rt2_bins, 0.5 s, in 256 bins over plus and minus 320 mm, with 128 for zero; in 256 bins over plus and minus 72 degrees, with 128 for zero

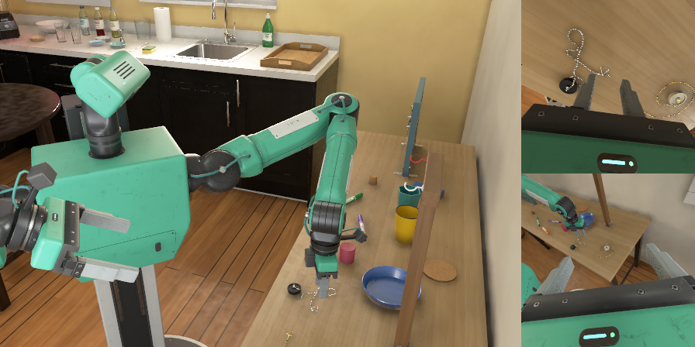R 488 -29 464, 7 87 -49, 100 -9 -2, 110. L 317 435 80, 0 0 -100, 94 -35 0, 38. Camera 1079 -72 884, -81 36 -47, 41 91 0

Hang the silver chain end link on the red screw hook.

0 128 128 112 128 128 128 0 128 128 112 128 128 128 168
